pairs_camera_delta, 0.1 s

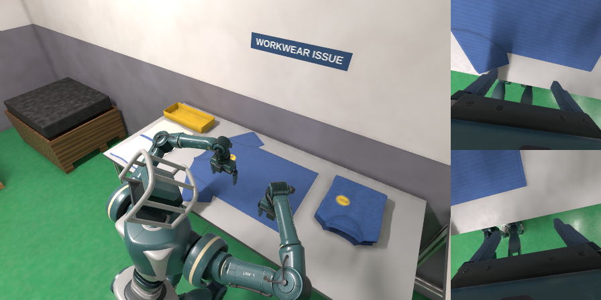R 195 286 1043, 5 70 71, 82 38 -44, 110. L -5 127 1228, 5 71 71, 81 38 -44, 110. Base. Camera 1923, 0 -75 -66

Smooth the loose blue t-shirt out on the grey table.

R: position x=+9 y=-16 z=+5 rotation rx=+4.5 ry=+2.2 rz=-2.5 | L: position x=-30 y=-28 z=+18 rotation rx=+3.6 ry=+1.9 rz=-2.1 | base forward=+0 left=+0 turn_left=+0.0
